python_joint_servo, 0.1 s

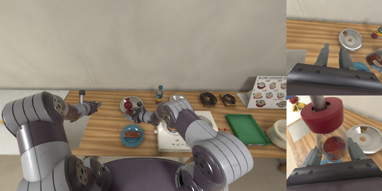R joints -22 12 81 67 137 45 18, 463 95 201, 49 73 -49, 82 -57 -3, 69. L joints 30 -10 66 95 114 32 34, 477 303 293, 76 -13 -64, -18 -98 -1, 31. Torso joints 877. Base. Head 0 49. Camera 21 3 890, 66 0 -75, 0 -100 0
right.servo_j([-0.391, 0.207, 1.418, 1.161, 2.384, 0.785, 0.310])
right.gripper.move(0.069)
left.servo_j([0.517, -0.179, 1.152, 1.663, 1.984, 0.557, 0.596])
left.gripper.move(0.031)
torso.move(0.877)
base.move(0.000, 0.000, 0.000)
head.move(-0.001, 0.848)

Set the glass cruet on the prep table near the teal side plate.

right.servo_j([-0.386, 0.207, 1.418, 1.162, 2.380, 0.789, 0.311])
right.gripper.move(0.059)
left.servo_j([0.513, -0.181, 1.153, 1.663, 1.988, 0.554, 0.595])
base.move(0.000, 0.039, 0.000)
head.move(-0.002, 0.848)
